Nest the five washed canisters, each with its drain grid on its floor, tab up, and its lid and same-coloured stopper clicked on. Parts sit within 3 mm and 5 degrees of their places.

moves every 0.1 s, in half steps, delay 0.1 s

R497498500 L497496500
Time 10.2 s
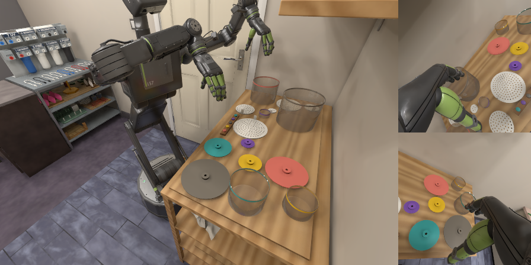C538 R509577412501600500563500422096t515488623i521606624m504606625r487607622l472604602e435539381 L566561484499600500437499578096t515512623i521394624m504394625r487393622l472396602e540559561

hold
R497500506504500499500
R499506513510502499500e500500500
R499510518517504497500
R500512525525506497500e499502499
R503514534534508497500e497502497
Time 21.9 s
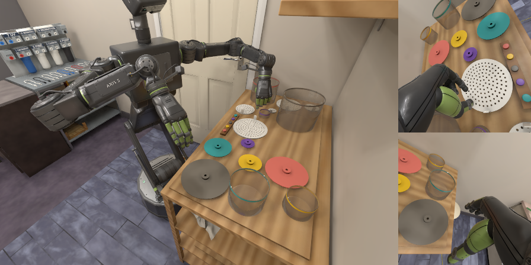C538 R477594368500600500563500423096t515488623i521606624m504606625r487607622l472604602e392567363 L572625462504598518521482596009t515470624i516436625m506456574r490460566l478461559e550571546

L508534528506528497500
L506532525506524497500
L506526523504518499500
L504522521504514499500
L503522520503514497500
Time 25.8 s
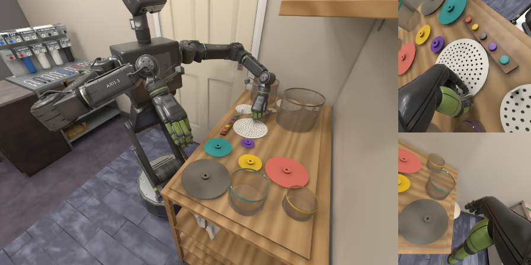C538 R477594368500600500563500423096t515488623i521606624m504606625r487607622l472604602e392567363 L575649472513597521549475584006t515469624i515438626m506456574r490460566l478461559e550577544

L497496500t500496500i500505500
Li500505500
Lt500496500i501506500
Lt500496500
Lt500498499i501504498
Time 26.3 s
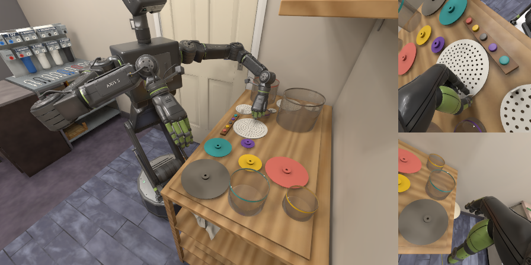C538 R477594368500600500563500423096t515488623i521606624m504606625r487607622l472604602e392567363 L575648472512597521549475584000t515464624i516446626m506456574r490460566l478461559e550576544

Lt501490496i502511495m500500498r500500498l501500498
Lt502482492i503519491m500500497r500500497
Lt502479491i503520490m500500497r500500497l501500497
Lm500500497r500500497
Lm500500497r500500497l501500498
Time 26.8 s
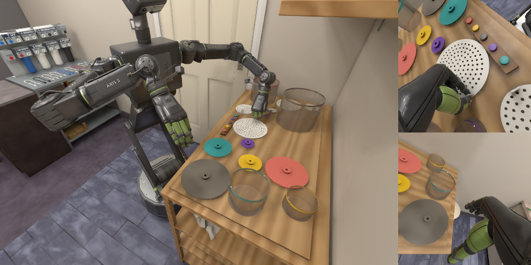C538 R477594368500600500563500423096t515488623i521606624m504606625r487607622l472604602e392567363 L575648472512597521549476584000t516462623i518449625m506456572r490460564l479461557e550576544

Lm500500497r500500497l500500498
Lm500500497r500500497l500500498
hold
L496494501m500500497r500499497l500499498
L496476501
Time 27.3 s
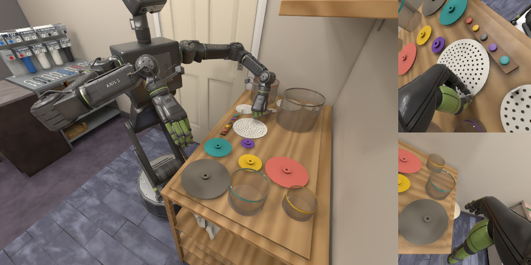C538 R477594368500600500563500423096t515488623i521606624m504606625r487607622l472604602e392567363 L575648472512597521549476584000t516462623i518449625m506456567r490460559l479461554e550576544

L497452500t502480492m500500497l500499498
L497428500
L497412500m500499498r500499499l500499499
L497406500
L499406501
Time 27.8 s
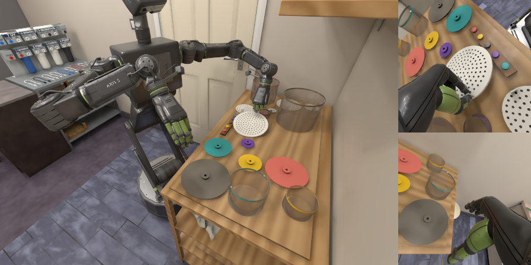C538 R477594368500600500563500423096t515488623i521606624m504606625r487607622l472604602e392567363 L575635472513597521549476584000t516461623i518449625m506456564r490459557l478459552e550573546

L501404504497500503500i503520490r499499499
L508404509491498506500
L521410516486498508500t505484493r499498499
L531414523482498510500
L537416526479498513500
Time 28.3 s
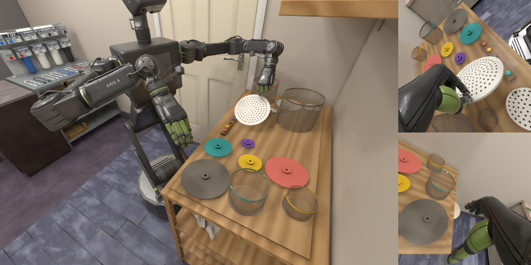C538 R477594368500600500563500423096t515488623i521606624m504606625r487607622l472604602e392567363 L578610473509598515549482586000t514459622i517448625m506455563r490458556l478459551e549570547

L541418527477498514500
L548424528479498513500
L554430526482494510500
Re501500499 L555444521489484506500e513486473
L551458517496474501500
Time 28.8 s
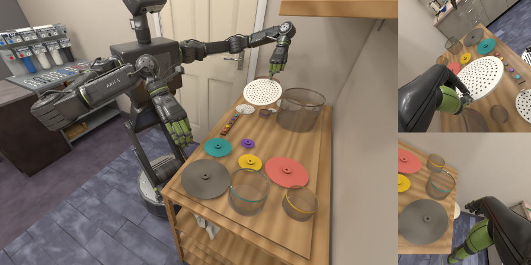C538 R477594368500600500563500423096t515488623i521606624m504606625r487607622l472604602e392567363 L590590479498600496547505588000t514459622i517448625m506455563r489457556l478458551e551568544

L544468513499468499500
L538476513500464500500
L535480510500462500500
L532484507500462500500
L531486506500462497500
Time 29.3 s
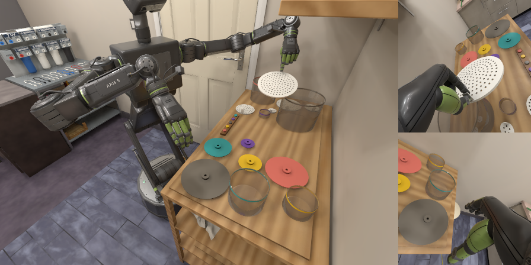C538 R477594368500600500563500423096t515488623i521606624m504606625r487607622l472604602e391567363 L603582483498600493519507598000t514459622i517448625m506455563r489457556l478458551e552565542

L530488507500462497500t506484494
L530488507499464499500
L530488507500464500500
L531488506500462500500
L531490506499462499500
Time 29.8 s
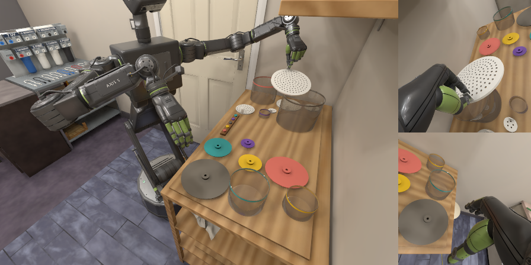C538 R477594368500600500563500423096t515488623i521606624m504606625r487607622l472604602e391567363 L612580484501600493485507599000t514460623i517448625m506455563r489457556l478458551e551564544

L531490506499462499500
L532494507500464500500
L535502507500464500500
L535510507501464499500
L525520506501470499500
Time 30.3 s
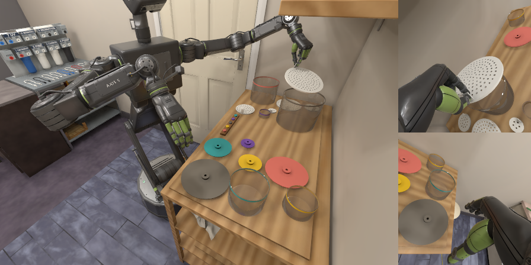C538 R477594368500600500563500423096t515488623i521606624m504606625r487607622l472604602e391567363 L622579486503600494452507587000t514460623i517448625m506455563r489457556l478458551e551564543

L514524503499478499500
L504516501499486499500
Lt507484494i504521490
hold
hold
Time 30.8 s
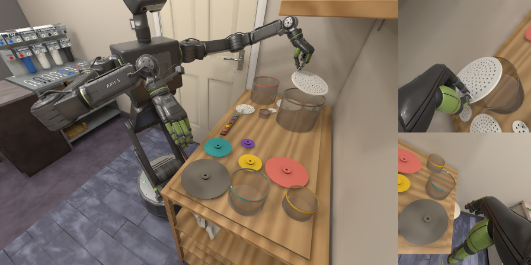C538 R477594368500600500563500423096t515488623i521606624m504606625r487607622l472604602e391567363 L626584487504600495437507577000t515460623i517448625m506455563r489457556l478458551e551565545

L486504494
L476510490
L476512487506500503500
L483508486511500506500
L489510480518500510500
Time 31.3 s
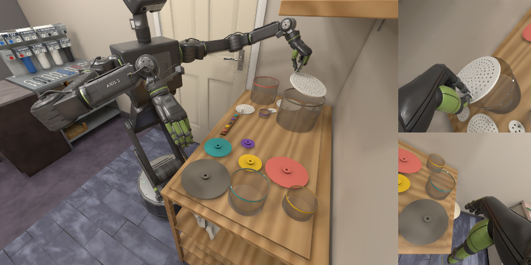C538 R477594368500600500563500423096t515488623i521606624m504606625r487607622l472604602e391567363 L623586485504600496437505577000t516460623i517448625m506455563r489457556l478458551e550566547

Re504500499 L496514476523500511500e523492446
L504518473527500516500
L510522473530498516500
L510540473523498511500
L509556477513500504500
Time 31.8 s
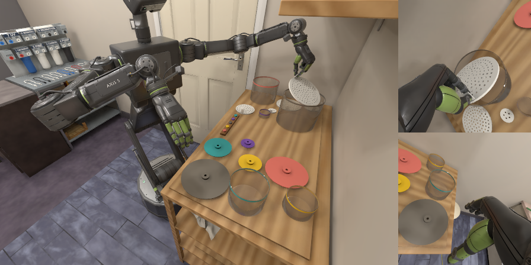C538 R477594368500600500563500423096t515488623i521606624m504606625r487607622l472604602e391567363 L623592480491598518437480575000t516460623i517448625m506455563r489457556l478458551e556564531

L504568487506500500500
L501574493
L500574497
L501570496500500500500
L499558496501500501500
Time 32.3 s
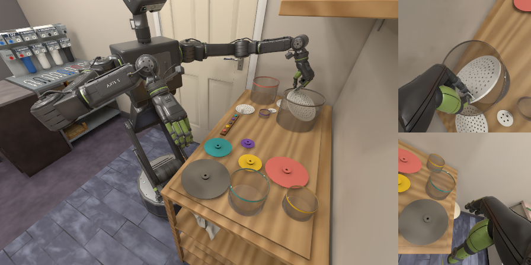C538 R477594368500600500563500423096t515488623i521606624m504606625r487607622l472604602e391567363 L625610476489596524438474574000t516460623i517448625m506455563r489457556l478458551e556570527

L497544497504500501500e503506492
L496532504507500501500e503504492
L493520510508498503500e501506490
L489518511510498504500e503506489
L490518513511498506500e503504486
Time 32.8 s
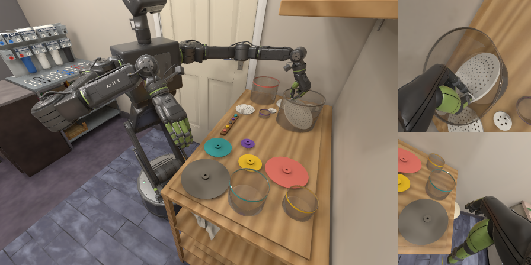C538 R477594368500600500563500423096t515488623i521606624m504606625r487607622l472604602e392567363 L625622477487595529438469572000t516460623i517448625m506455563r489457556l478458551e557573525

L491520511513498507500e503504480
L491518508511500506500
L493520507511500506500
L493520507511498506500
L493522507511498506500t505481492
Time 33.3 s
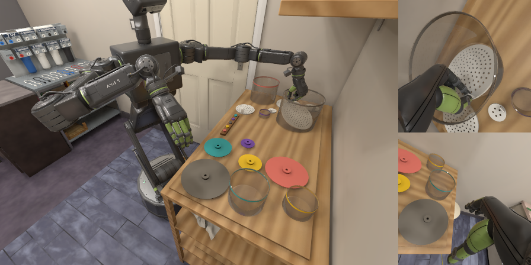C538 R477594368500600500563500423096t515488623i521606624m504606625r487607622l472604602e392567363 L623628480481590539440458568000t516461623i517449625m506455563r489457556l478458551e557574521

L493522507511498506500
L494524506511498506500
L494524506511498506500
L493524504510500504500
L494522503508500503500
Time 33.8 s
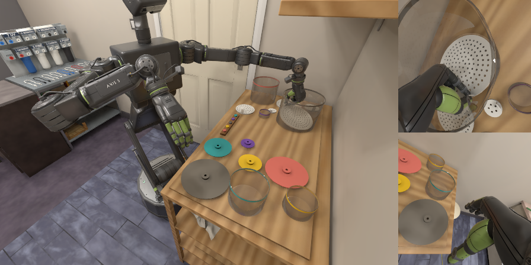C538 R477594368500600500563500423096t515488623i521606624m504606625r487607622l472604602e392567363 L622635482475584548441448562000t516462624i517450625m506455563r489457556l478458551e557576515

L494514506
hold
hold
L494500506
L494500503
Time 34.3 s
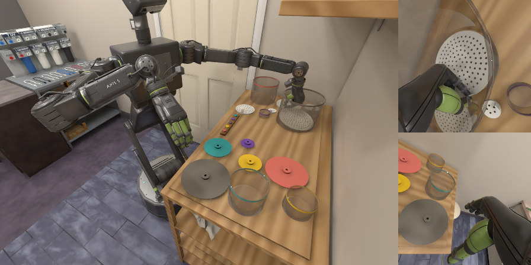C538 R477594368500600500563500422096t515488623i521606624m504606625r487607622l472604602e392567363 L621638482474583550442445560000t516463624i517450625m506455563r489457556l478458551e557577512

L493498501
L492498503
hold
Li503518491
hold
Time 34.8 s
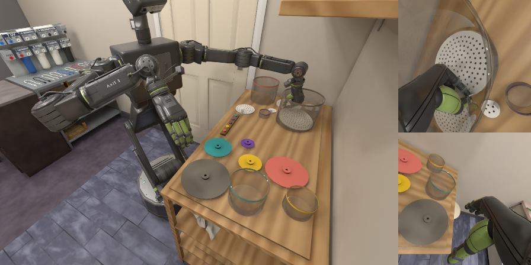C538 R477594368500600500563500423096t515488623i521606624m504606625r487607622l472604602e392567363 L621638482474583550442445560000t516463624i517450625m506455563r489457556l478458551e557577513

hold
hold
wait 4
L494498500
L493498499
L492496500
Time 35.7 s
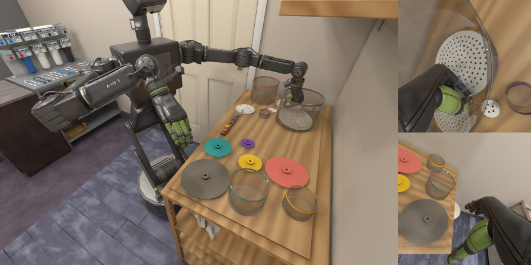C538 R477594368500600500563500423096t515488623i521606624m504606625r487607622l472604602e392567363 L621639482474582550442445560000t516463624i518450624m506455563r489457556l478458551e557577514

L492496500501500501500
hold
hold
hold
L497496500t502489496i501509496
L499494499t499500500i500501500
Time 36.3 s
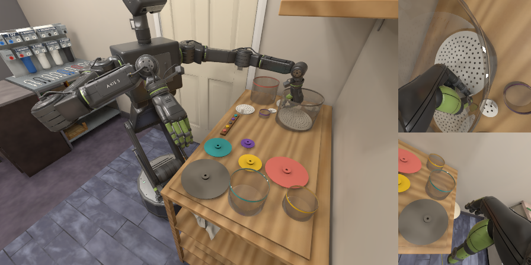C538 R477594368500600500563500423096t515488623i521606624m504606625r487607622l472604602e392567363 L620639482474582551442445560000t516463624i518450624m506455563r489457556l478458551e557577514

L499488496t500502500i500498500
L500482494t501503500i500496500
L500476494t501502500i500496500
L500472494
L500472494t499500500i499495501m500502503r500502504l500501502
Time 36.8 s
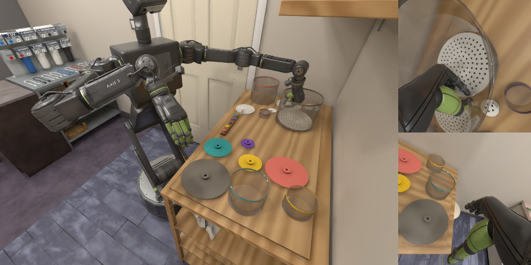C538 R477594368500600500563500423096t515488623i521606624m504606625r487607622l472604602e392567363 L620636481474582551442444560001t516467624i517447624m506455563r489457556l478458551e557576512

L500474494t499499500i499495501m500503505r500501503l501503503
L499482496m500501507r500502507l501502505
L497490500i499497500r500500504l501501503
Lm500500503r500500504
Lm500500502r500500502l500500502
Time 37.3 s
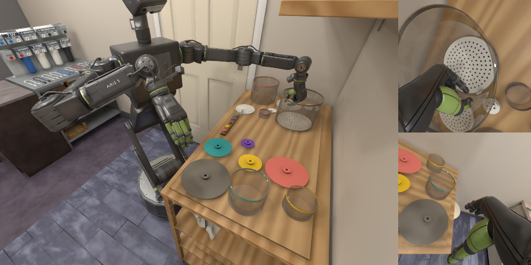C538 R477594368500600500563500423096t515488623i521606624m504606625r487607622l472604602e392567363 L621631480474582551442444560003t516467624i516441625m506457570r490459562l479461556e558574510

L497494500t499504500i499495500m500500502r500500502
L497470500m500500502r500500502
L496442501m500500502l501500502
L496416501m500499502r500501501
L494402500
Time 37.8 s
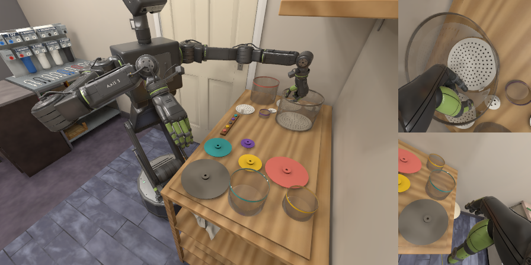C538 R477594368500600500563500423096t515488623i521606624m504606625r487607622l472604602e392567363 L621623480474582551442444559009t515470624i515436625m507457573r490459565l479461559e558572511

L487396493497500500500r500501501
L475402486496500499500e499458510
L453428470492500497500
L431458453489502497500
L417490445487502496500
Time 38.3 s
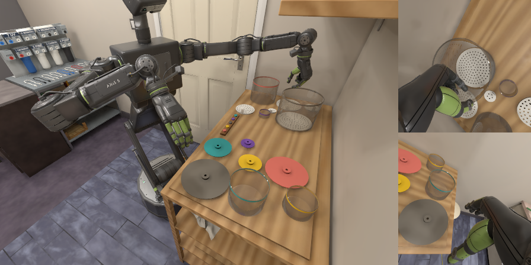C538 R477594368500600500563500423096t515488623i521606624m504606625r487607622l472604602e392567363 L615601475476585547441449563010t515470624i515435625m507456574r490460566l479461560e558563515

L414510442487500496500
L415524440484500496500
L417530442483502497500
L417532442483502497500e496512524
L418530443483500497500
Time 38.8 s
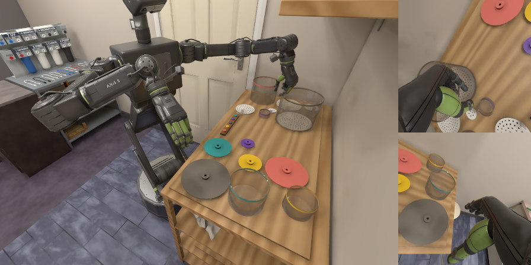C538 R477594368500600500563500423096t515488623i521606624m504606625r487607622l472604602e392567363 L593606459480591535440460570010t515470624i515435625m507456574r490460566l479461560e557568525

L418530443484500496500
L420532445484500496500
L418532443484500496500
L420530445487500496500
L432526452492500497500
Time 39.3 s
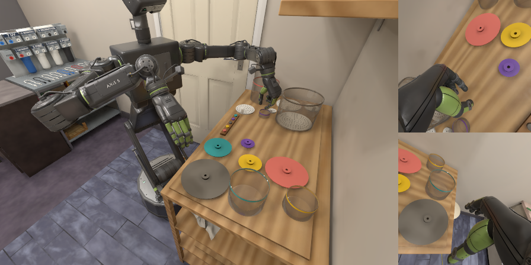C538 R477594368500600500563500423096t515488623i521606624m504606625r487607622l472604602e392567363 L571615443484596522439473574010t515470624i515435625m507456574r490460566l479461560e556572527

L446520463493500499500
L469510480
hold
hold
hold
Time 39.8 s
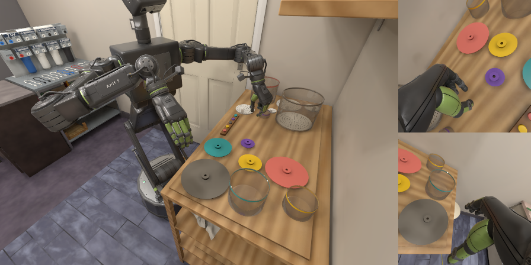C538 R477594368500600500563500423096t515488623i521606624m504606625r487607622l472604602e392567363 L562619437485597519439476575010t515470624i515435625m507456574r490460566l479461560e557575523

hold
hold
L500498500
hold
hold
hold
